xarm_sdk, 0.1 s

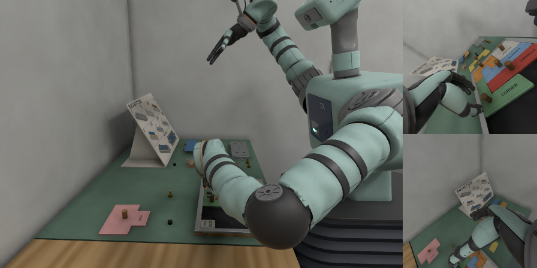R 405 -129 451, 52 50 -70, 39 -86 -33, 81, tips 13 -10 103, 18 89 104, 3 90 105. L 424 6 61, 6 -23 -97, -13 96 -23, 31, tips 13 -15 105, 20 -59 105, 5 -59 105. Base. Camera 396 784 433, 6 -97 -25, -100 -6 0
right.set_servo_cartesian([404.9, -128.9, 451.0, -154.7, -39.6, 7.3])
right.set_gripper_position(850)
right.move_thumb(12.6, -10.4, 103.3)
right.move_index(17.8, 89.0, 104.3)
right.move_middle(3.4, 89.6, 105.3)
left.set_servo_cartesian([423.8, 6.2, 61.2, -166.5, 1.6, -171.9])
left.set_gripper_position(330)
left.move_thumb(12.8, -15.3, 104.8)
left.move_index(20.0, -59.2, 105.4)
left.move_middle(5.1, -59.2, 105.2)
base.move(0.0, 0.0, 0.0)

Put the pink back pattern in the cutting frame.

right.set_servo_cartesian([404.6, -128.8, 451.0, -154.7, -39.6, 7.3])
left.set_servo_cartesian([463.9, 23.0, 72.6, -165.2, 1.5, -163.9])
left.set_gripper_position(289)
left.move_thumb(12.8, -18.8, 104.7)
left.move_index(19.9, -58.7, 105.3)
left.move_middle(5.1, -59.5, 105.3)
base.move(0.0, 0.1, 0.0)
